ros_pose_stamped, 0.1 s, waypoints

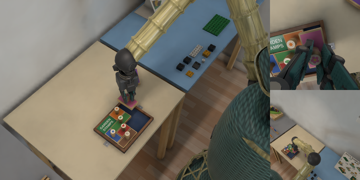R 588 19 121, -1 1 -100, -68 -74 0, 18. Camera 246 648 1170, 25 -52 -81, -90 -44 0
pose: {position: {x: 0.5875, y: 0.0190, z: 0.1206}, orientation: {x: -0.932, y: 0.363, z: 0.004, w: 0.003}}
gripper: {position: 0.0178}

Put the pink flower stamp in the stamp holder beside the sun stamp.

pose: {position: {x: 0.5878, y: 0.0171, z: 0.0835}, orientation: {x: -0.932, y: 0.363, z: 0.003, w: 0.002}}
gripper: {position: 0.0099}
